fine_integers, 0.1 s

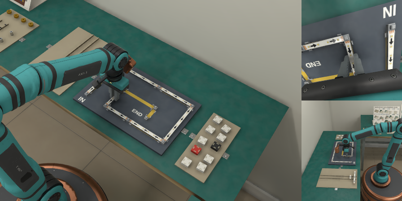R 467 -131 20, 0 0 -100, 24 97 0, 13. Camera -392 -541 1179, 60 18 -78, 36 -93 7
46708,-13121,1960,-3782,-31177,16,1285

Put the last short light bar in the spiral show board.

46693,-13111,1959,-3769,-31175,43,2785
